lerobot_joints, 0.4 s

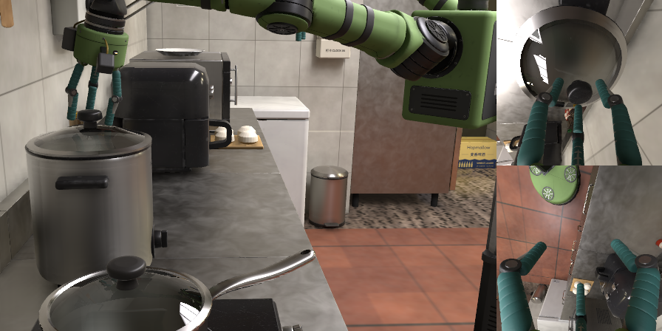R joints 126 1 -93 75 -54 97 -105, 408 71 1301, 0 0 -100, 0 100 0, 102. L joints -43 112 31 38 114 -81 -39, 430 696 1192, 22 9 -97, 2 100 10, 58. Torso joints 846. Camera -397 1229 1362, 63 -73 -26, -75 -66 2
{"right_j1.pos": 126.3, "right_j2.pos": 0.8, "right_j3.pos": -93.4, "right_j4.pos": 74.9, "right_j5.pos": -54.2, "right_j6.pos": 96.6, "right_j7.pos": -104.9, "right_grip.pos": 100, "left_j1.pos": -42.6, "left_j2.pos": 112.3, "left_j3.pos": 31.3, "left_j4.pos": 38.3, "left_j5.pos": 114.1, "left_j6.pos": -81.1, "left_j7.pos": -39.0, "left_grip.pos": 57, "t1.pos": 846.1}

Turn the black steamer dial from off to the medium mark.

{"right_j1.pos": 126.3, "right_j2.pos": 0.7, "right_j3.pos": -93.4, "right_j4.pos": 74.7, "right_j5.pos": -54.2, "right_j6.pos": 96.7, "right_j7.pos": -104.9, "right_grip.pos": 100, "left_j1.pos": -19.4, "left_j2.pos": 103.6, "left_j3.pos": 33.6, "left_j4.pos": 60.9, "left_j5.pos": 92.5, "left_j6.pos": -89.0, "left_j7.pos": -27.3, "left_grip.pos": 57, "t1.pos": 846.1}
